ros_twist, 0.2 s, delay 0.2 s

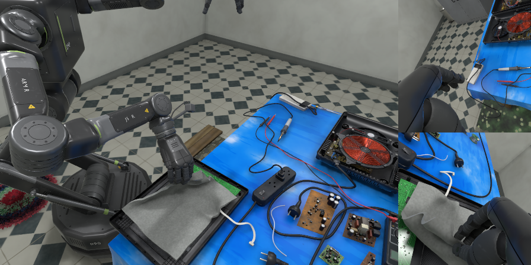R 435 -403 83, 3 -7 -100, 46 -89 8, 1, tips 17 37 125, 22 53 126, 4 53 126, -12 47 122, -28 49 110. L 600 -3 447, -1 0 -100, -100 0 1, 96, tips 15 12 123, 21 -106 124, 4 -106 125, -13 -107 122, -28 -104 102. Camera 428 -914 667, 8 77 -63, 99 -10 0

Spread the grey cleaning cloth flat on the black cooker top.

right_twist: {linear: {x: -0.033, y: 0.097, z: -0.059}, angular: {x: -0.08, y: -0.06, z: 0.58}}
right_gripper: {position: 0.000}
right_thumb: {thumb_x: 0.000, thumb_y: 0.000, thumb_z: 0.000}
right_index: {index_x: 0.000, index_y: 0.000, index_z: 0.000}
right_middle: {middle_x: 0.000, middle_y: 0.000, middle_z: 0.000}
right_ring: {ring_x: 0.000, ring_y: 0.000, ring_z: 0.000}
right_little: {little_x: 0.000, little_y: 0.000, little_z: 0.000}
left_twist: {linear: {x: 0.000, y: 0.000, z: 0.000}, angular: {x: 0.00, y: 0.00, z: 0.00}}
left_gripper: {position: 0.096}
left_thumb: {thumb_x: 0.000, thumb_y: 0.000, thumb_z: 0.000}
left_index: {index_x: 0.000, index_y: 0.000, index_z: 0.000}
left_middle: {middle_x: 0.000, middle_y: 0.000, middle_z: 0.000}
left_ring: {ring_x: 0.000, ring_y: 0.000, ring_z: 0.000}
left_little: {little_x: 0.000, little_y: 0.000, little_z: 0.000}
